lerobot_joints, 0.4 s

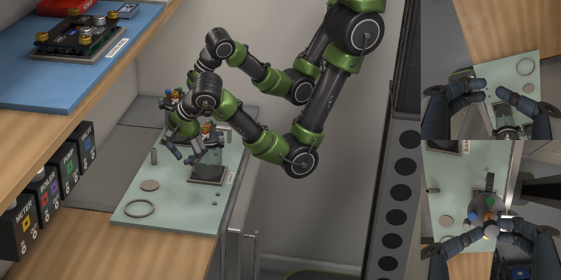R joints -40 27 105 -15 -103 -158, 487 102 239, -15 -3 -99, -97 -20 15, 17, tips 0 -18 129, 12 17 131, -12 16 130. L joints 31 15 123 31 -107 148, 487 399 246, 1 0 -100, 95 -33 1, 13, tips 0 16 129, 12 -15 131, -12 -15 130. Torso joints 699. Base. Camera 124 1795 1117, 18 -85 -49, -98 -21 0
{"right_j1.pos": -40.4, "right_j2.pos": 26.7, "right_j3.pos": 104.9, "right_j4.pos": -15.0, "right_j5.pos": -102.8, "right_j6.pos": -158.4, "right_grip.pos": 14, "right_thumb_x.pos": 0.0, "right_thumb_y.pos": -18.2, "right_thumb_z.pos": 128.8, "right_index_x.pos": 11.5, "right_index_y.pos": 16.6, "right_index_z.pos": 130.9, "right_middle_x.pos": -11.5, "right_middle_y.pos": 15.7, "right_middle_z.pos": 130.2, "left_j1.pos": 30.9, "left_j2.pos": 15.4, "left_j3.pos": 123.1, "left_j4.pos": 31.3, "left_j5.pos": -107.0, "left_j6.pos": 147.9, "left_grip.pos": 11, "left_thumb_x.pos": 0.0, "left_thumb_y.pos": 15.7, "left_thumb_z.pos": 129.3, "left_index_x.pos": 11.5, "left_index_y.pos": -14.9, "left_index_z.pos": 130.5, "left_middle_x.pos": -11.5, "left_middle_y.pos": -14.6, "left_middle_z.pos": 130.5, "t1.pos": 699.2, "forward.pos": 0.0, "left.pos": 0.0, "turn_left.pos": 0.0}

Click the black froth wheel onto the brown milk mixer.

{"right_j1.pos": -40.2, "right_j2.pos": 25.8, "right_j3.pos": 104.4, "right_j4.pos": -14.9, "right_j5.pos": -101.3, "right_j6.pos": -158.4, "right_grip.pos": 2, "right_thumb_x.pos": 0.0, "right_thumb_y.pos": -14.6, "right_thumb_z.pos": 127.0, "right_index_x.pos": 11.5, "right_index_y.pos": 12.8, "right_index_z.pos": 129.6, "right_middle_x.pos": -11.5, "right_middle_y.pos": 13.0, "right_middle_z.pos": 129.3, "left_j1.pos": 30.9, "left_j2.pos": 15.4, "left_j3.pos": 123.1, "left_j4.pos": 31.2, "left_j5.pos": -107.0, "left_j6.pos": 147.9, "left_grip.pos": 11, "left_thumb_x.pos": 0.0, "left_thumb_y.pos": 15.5, "left_thumb_z.pos": 128.9, "left_index_x.pos": 11.5, "left_index_y.pos": -14.6, "left_index_z.pos": 130.4, "left_middle_x.pos": -11.5, "left_middle_y.pos": -14.2, "left_middle_z.pos": 130.4, "t1.pos": 699.2, "forward.pos": 0.0, "left.pos": 0.0, "turn_left.pos": 0.0}
